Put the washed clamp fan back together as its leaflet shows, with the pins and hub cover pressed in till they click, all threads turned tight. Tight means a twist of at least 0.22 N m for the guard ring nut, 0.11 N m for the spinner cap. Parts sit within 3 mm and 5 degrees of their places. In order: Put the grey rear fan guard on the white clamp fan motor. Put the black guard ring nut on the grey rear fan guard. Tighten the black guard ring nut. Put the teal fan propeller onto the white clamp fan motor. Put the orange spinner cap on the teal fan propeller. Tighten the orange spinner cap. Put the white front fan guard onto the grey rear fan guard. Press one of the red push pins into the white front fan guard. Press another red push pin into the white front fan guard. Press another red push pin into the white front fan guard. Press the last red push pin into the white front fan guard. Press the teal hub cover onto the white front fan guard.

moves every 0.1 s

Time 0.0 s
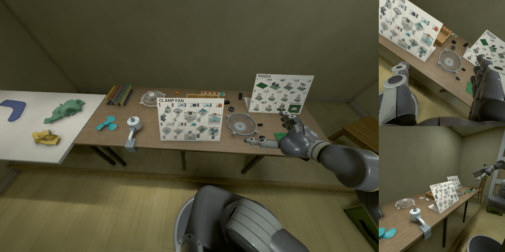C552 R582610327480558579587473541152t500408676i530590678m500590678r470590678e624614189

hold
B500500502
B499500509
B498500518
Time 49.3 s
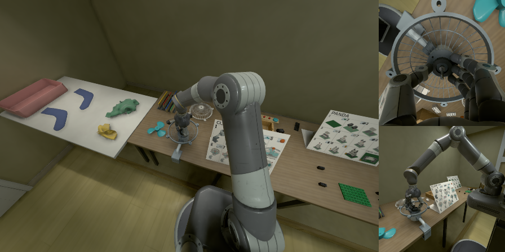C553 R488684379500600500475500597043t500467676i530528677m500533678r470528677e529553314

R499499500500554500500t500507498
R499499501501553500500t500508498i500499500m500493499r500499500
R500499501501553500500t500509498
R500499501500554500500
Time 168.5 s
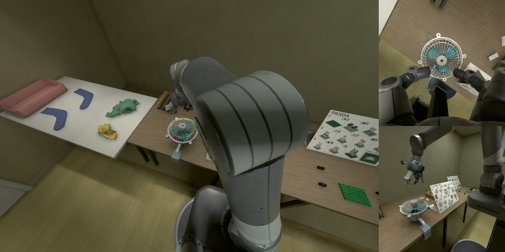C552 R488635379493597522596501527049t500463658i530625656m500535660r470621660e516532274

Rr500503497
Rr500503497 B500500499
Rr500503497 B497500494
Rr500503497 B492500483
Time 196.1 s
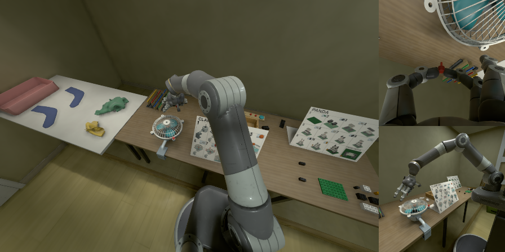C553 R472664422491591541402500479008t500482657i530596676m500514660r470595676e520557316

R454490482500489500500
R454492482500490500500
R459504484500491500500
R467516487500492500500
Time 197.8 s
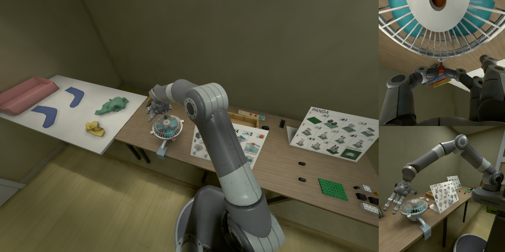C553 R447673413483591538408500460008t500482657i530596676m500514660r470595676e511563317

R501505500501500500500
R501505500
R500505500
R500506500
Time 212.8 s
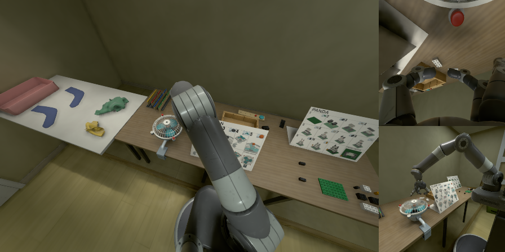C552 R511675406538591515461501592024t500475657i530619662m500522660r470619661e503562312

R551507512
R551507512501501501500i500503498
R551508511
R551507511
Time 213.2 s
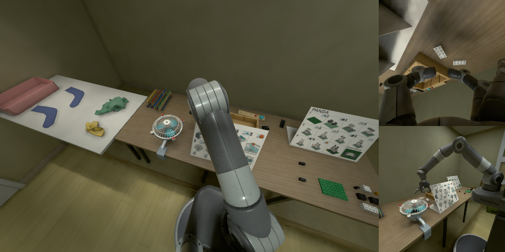C553 R536679411537592515463500593024t500475658i530625657m500522660r470624657e514563318

R551507512501501500500
R551507512
R551508511
R550508511
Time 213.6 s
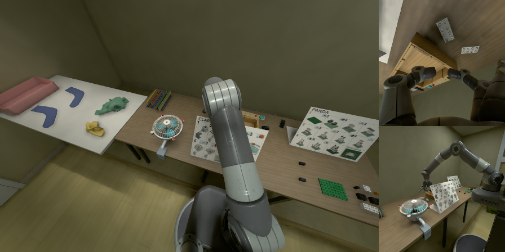C553 R559683417537592515464500593024t500475658i530625657m500522660r470624657e525565324

R550507512
R551507512501500499500
R552507512501499499500
R551507512501499499500
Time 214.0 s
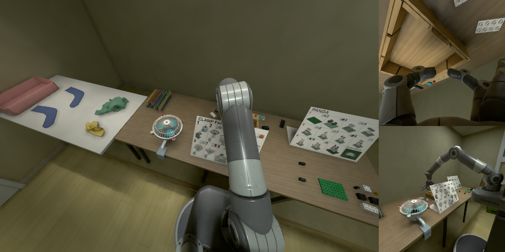C553 R582686422538591515463500593024t500475658i530625657m500522660r470624657e537571330

R550507511501499499500
R550508511502499499500
R551507512502498499500
R551507512501498499500
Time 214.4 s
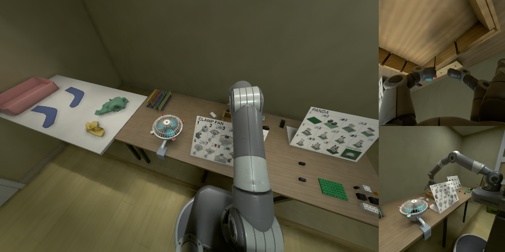C553 R604689428539591517462499592024t500475658i530625657m500522660r470624657e550578334

R550507512501498498500
R550508511501498498500
R551508511501498498500
R551508512501498498500
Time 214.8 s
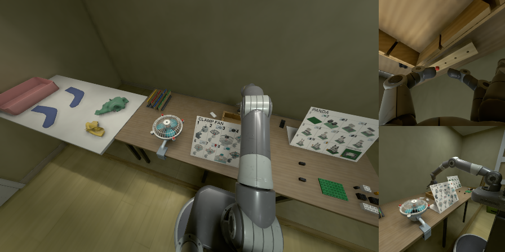C553 R627693433541590518459500591024t500475658i530625657m500522660r470624657e564590337

R548508511501497498500
R542510510
R528514507502498499500
R513517504
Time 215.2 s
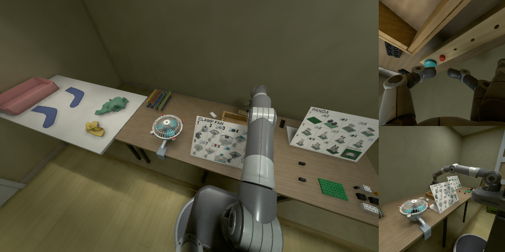C553 R644698437541589520457500590024t500475658i530625657m500522660r470624657e576606338

R503510502
R500504500500500499500
hold
hold
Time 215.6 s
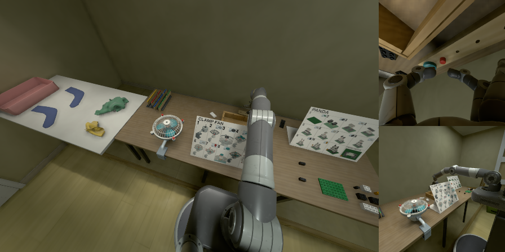C553 R646701437542588520456500590024t500475658i530625657m500522660r470624657e577609338

R499506501
R498512502
R499515502
R500512501t500504500m500496500
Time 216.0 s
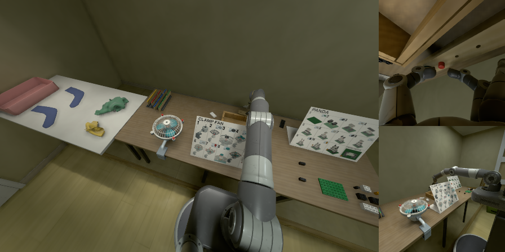C553 R645705438542588520456500590024t500475658i530625657m500522660r470624657e577613338

R500507500501500500500t500505500m500495500
R500503500m500495500
R500501500t500504500m500495500
Rt500503500m500495500
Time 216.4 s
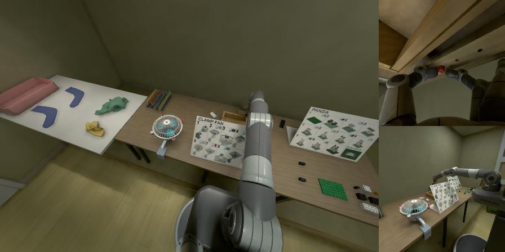C553 R645707438542588521456500590014t500480658i530625657m500517660r470624657e578614338

Rt500503500m500495500
Rt500501498i500499501m500496498
R500498500t500506495i500494505m500488493r500494505
R500489500t500511492i500493506m500481487r500493506
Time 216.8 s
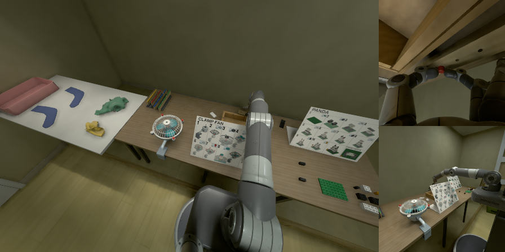C553 R645706438542588521456500590009t500481657i530621660m500514659r470622659e578613338

R498477500t500512492i500492506m500480487r500492506
R489467499t500513493i500492506m500479488r500492506
R478464497500500501500i500492506r500492506
R464471495499501502500i500492505r500492505
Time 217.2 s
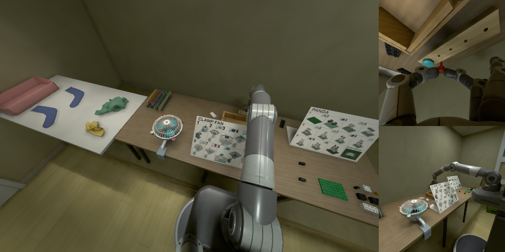C553 R641694437542588522456499590009t500482657i530613666m500514659r470613666e573600338

R454481493499502502500i500492505r500492505
R450487493499502502500i500492505r500492505
R449488493499502502500i500492505r500492505
R450488493499502502500i500492505r500492505e466478497
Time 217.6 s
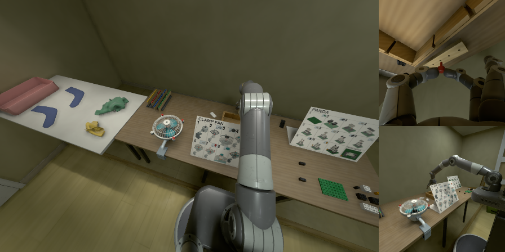C553 R616686434539590520458498591008t500482657i530602673m500513660r470602673e560584336

R449489493499502501500e466481496
R448489493498502501500e470483494
R449488493498501502500e472484493
R450488493499501502500
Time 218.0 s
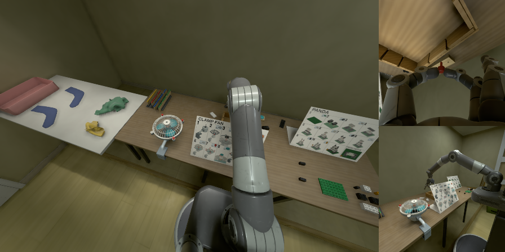C553 R594681431538591519460498592008t500482657i530598675m500513660r470598675e546575333

R450488493499501501500
R449488493499501501500
R449488492499501501500
R450488491
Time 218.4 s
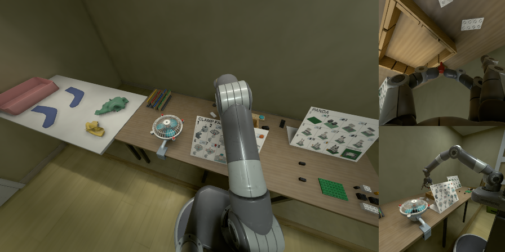C553 R574676428537591518461498592008t500482657i530598675m500513660r470598675e534569328

R451488490498501501500
R451488489
R451489488
R450488487499500500500
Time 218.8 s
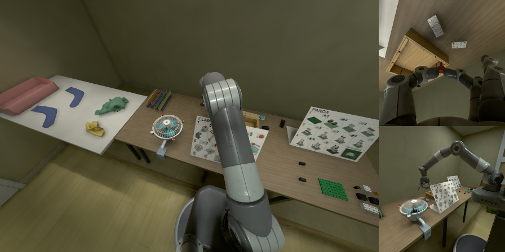C553 R549670422536592517462499592008t500482657i530598675m500513660r470598675e523564323

R451488487
R451488486
R452488485499500500500
R451488484
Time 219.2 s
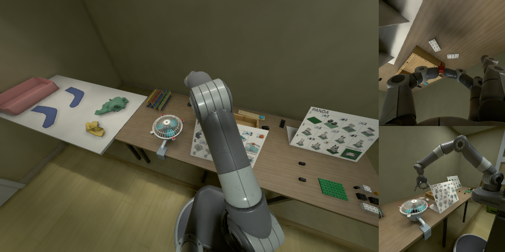C553 R527665416536592516461499592008t500482657i530598675m500513660r470598675e514560316

R451488484499499499500
R452488483
R453489482
R453488481
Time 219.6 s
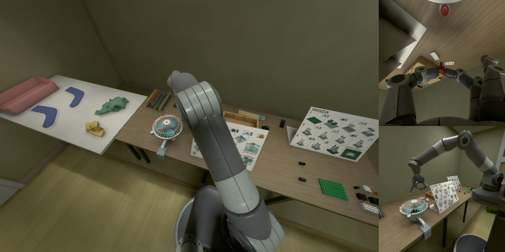C553 R508660409537591516461500592008t500482657i530598675m500513660r470598675e505558309

R453488481500499499500
R453488480
R454489479499499499500
R454489478500499499500
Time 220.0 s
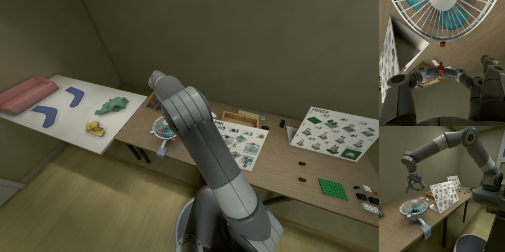C553 R485654398538591517459500591008t500482657i530598675m500513660r470598675e498558303

R454489477500499499500
R454488477500499499500
R455488478500499498500
R455488479501499498500
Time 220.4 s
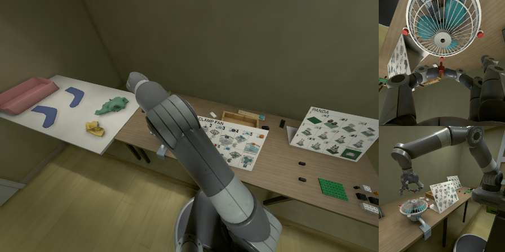C553 R464649388540590518457500590008t500482657i530598675m500513660r470598675e490559297

R454490478501499499500
R454494477501499499500
R455500478501499498500
R458515480
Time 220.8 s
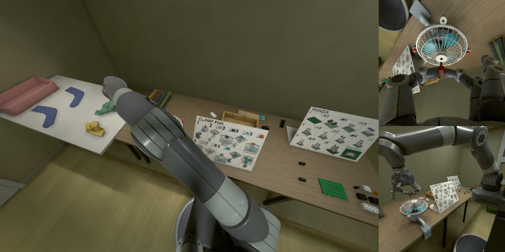C552 R444648379541589521456499590008t500482657i530598675m500513660r470598675e481565292

R465529483501499499500e477525495
R478539489e481523497
R488541494t500513493m500479486
R495535498
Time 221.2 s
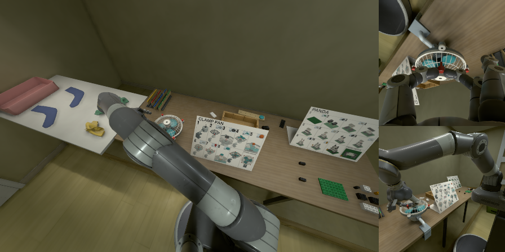C552 R435662374542588522456499590008t500482657i530598675m500513660r470598675e473575292

R499525500
R501512500
hold
hold
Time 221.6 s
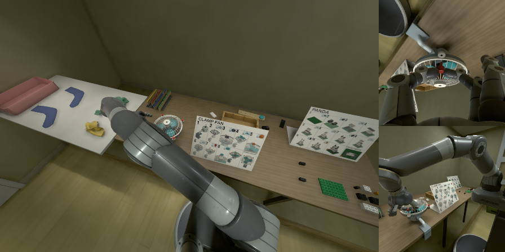C553 R435669374542588522456499590008t500482657i530598675m500513660r470598675e472578292

hold
hold
R500502500
R500504500
R500506500
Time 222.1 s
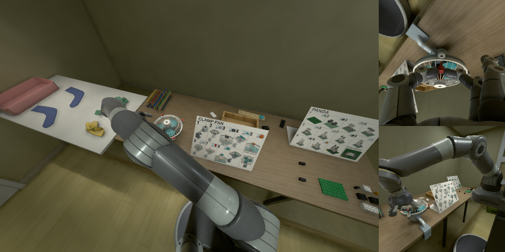C553 R435670374542588522456499590008t500482657i530598675m500513660r470598675e472578292

R500506500
R501505500
R501505499
R500505499
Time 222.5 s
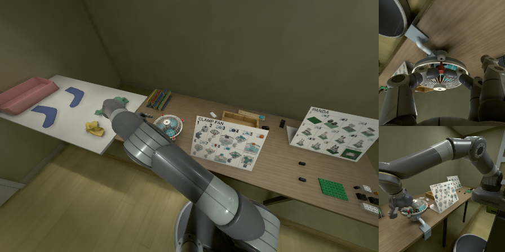C553 R435673374542588522455499590008t500482657i530598675m500513660r470598675e471579293

R500505500
R500505500
R500506500
R500506500
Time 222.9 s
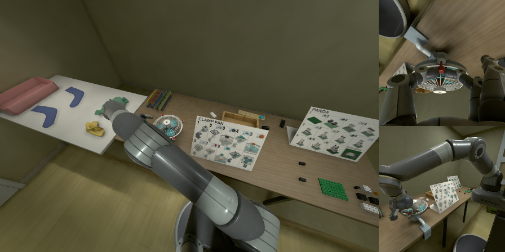C553 R435675374542588522456499590008t500482657i530598675m500513660r470598675e471580293

R500505500
R500506499
R500507500
R500508500
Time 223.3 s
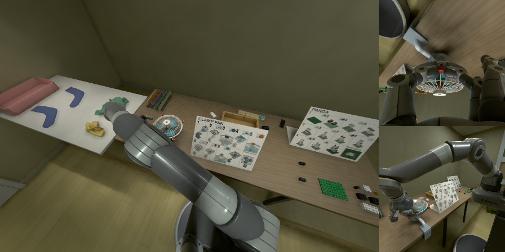C552 R435677374542588522455499590008t500482657i530598675m500514660r470598675e471581293

R500507500
R500508500
R500510500
R500511499
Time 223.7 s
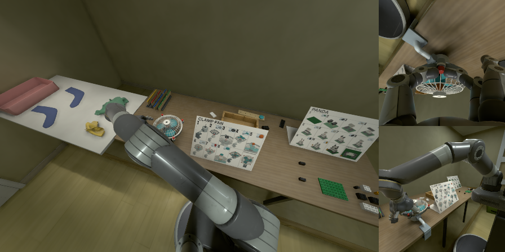C552 R435679375542588522455499590009t500482657i530598675m500514659r470598675e470582294

R500498500
hold
hold
hold
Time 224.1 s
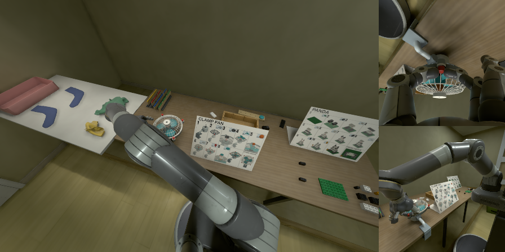C553 R435679374542588521455499590008t500482657i530598675m500514660r470598675e471582294

hold
hold
R500497499500500499500t500507496m500489494
R500496499t500500499m500499500
Rt500498500m500501500
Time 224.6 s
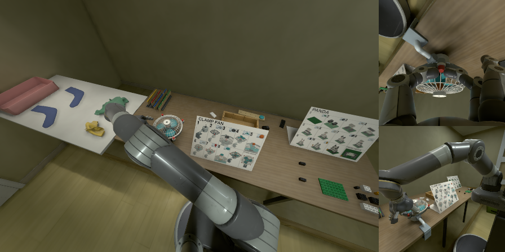C553 R435678374543588522455500590008t500482657i530598675m500513660r470598675e470582293

R500496499t500499500
R500489500500501501500t500498500m500502500
R501477500501502502500t500495500i500505497m500506500r500505497
R505463501502505504500t500487502i500515491m500514500r500515491
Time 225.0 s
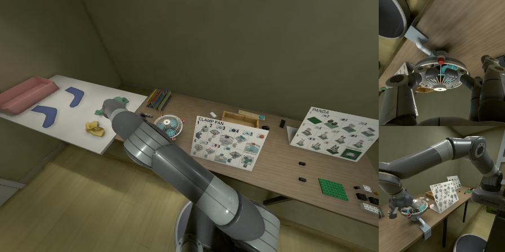C553 R435672374542588522457498590013t500480657i530599675m500516660r470599675e472578292

R511456504503508506500t500485501i500516490m500517500r500520487
R522460510505512507500i500515490r500518487
R534471514505515507500i500513490r500512490
R543485518504516507500i500510492r500507494
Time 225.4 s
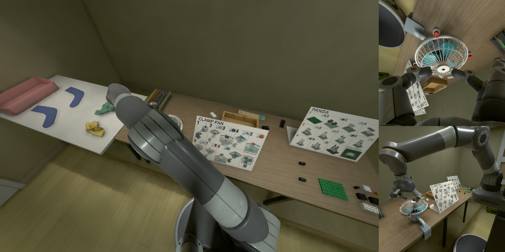C552 R446655379535591521477487596043t500466658i530620662m500532660r470621660e480565291

R548498521504516507500i500507494r500505496
R549505522504516506500
R549507521504516505500
R549507521504516505500
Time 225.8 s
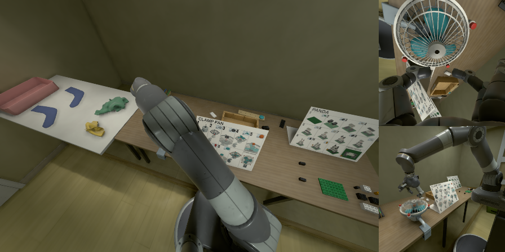C553 R468657389532593518503480598045t500465658i530624657m500533660r470625657e489558294

R549507521504516506500
R549507521504516506500
R549508520504515505500
R549508520505515505500
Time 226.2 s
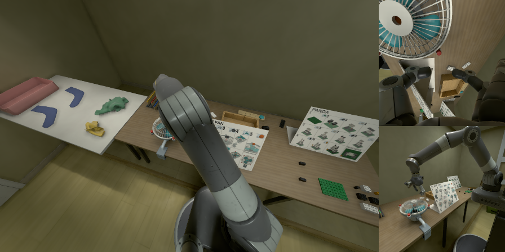C553 R487660397529594516525476594045t500465658i530624657m500533660r470625657e497556300

R549507520505516505500
R549507519505516505500
R550508519505516505500
R551507518505516505500
